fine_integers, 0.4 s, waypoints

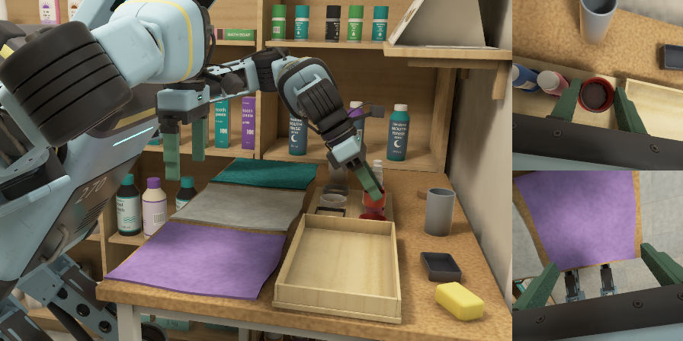R 340 -135 180, 0 0 -100, 0 -100 0, 110. L 648 104 85, 57 -1 -82, -1 -100 1, 44. Base. Camera 620 -892 397, -20 94 -27, 98 22 2
34028,-13450,18038,31416,0,-9,11000,64806,10417,8465,29899,-75,9372,4419,0,0,0

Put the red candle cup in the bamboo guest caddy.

34008,-13449,18055,31423,3,-3,11000,64771,10371,6828,29890,-83,9380,4033,-8,-2,-1
